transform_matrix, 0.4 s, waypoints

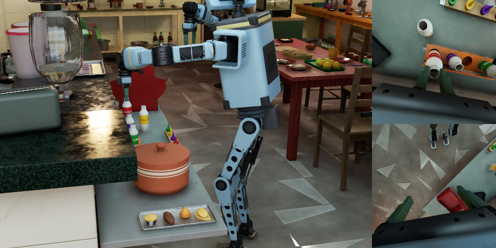R 388 -189 419, 0 1 -100, 0 100 1, 110. L 512 379 214, 0 1 -100, -57 82 1, 25. Base. Camera -724 2491 917, 37 -87 -33, -92 -39 0
right matrix: -1.000 0.002 0.001 0.388 0.002 1.000 0.006 -0.189 -0.001 0.006 -1.000 0.419; gripper: 0.110
left matrix: -0.818 -0.575 -0.002 0.512 -0.575 0.818 0.005 0.379 -0.001 0.006 -1.000 0.214; gripper: 0.025
base: 0.000 0.000 0.000

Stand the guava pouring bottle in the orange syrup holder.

right matrix: -1.000 0.000 0.000 0.388 0.000 1.000 0.000 -0.189 0.000 0.000 -1.000 0.420
left matrix: -0.824 -0.567 -0.002 0.509 -0.567 0.824 0.006 0.379 -0.002 0.006 -1.000 0.202; gripper: 0.022
base: 0.000 0.000 -0.001
